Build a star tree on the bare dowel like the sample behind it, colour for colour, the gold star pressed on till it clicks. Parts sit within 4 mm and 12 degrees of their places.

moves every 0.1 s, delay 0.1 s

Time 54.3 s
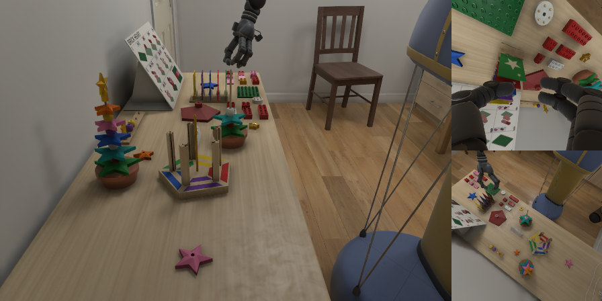C529 R506591584466588466543482411043t500467658i515532660m485532660e623479668

R478509546501496501500e496502498
R477511545501496501500e491500497
R477513543501496501500
R477517542501496501500
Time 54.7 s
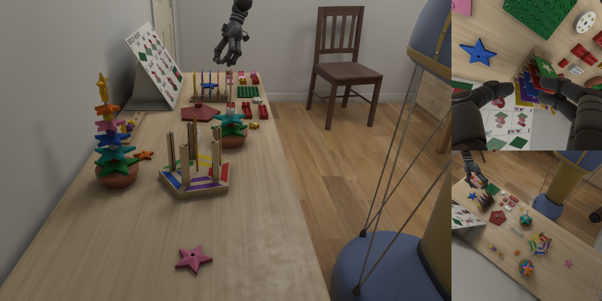C529 R495597604469588463550482415043t500467658i515532660m485532660e620480667

R478521540501497501500
R480524536501498501500
R486525526e481509492
R491524516e483509494
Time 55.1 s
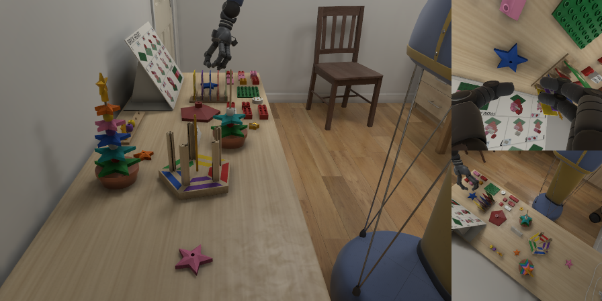C529 R486607622470587462554482418043t500467658i515532660m485532660e612483663

R496518507
R500512501
R501505498
hold
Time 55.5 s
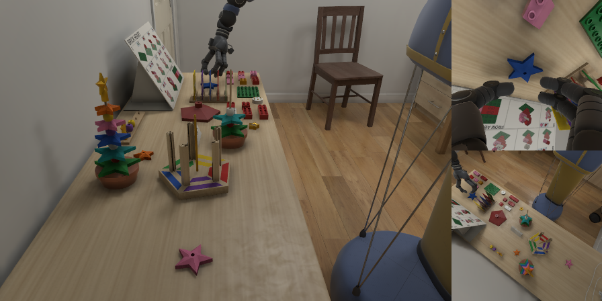C529 R484615625470587462554483417043t500467658i515532660m485532660e609486662

hold
hold
hold
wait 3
R500505500500499500500
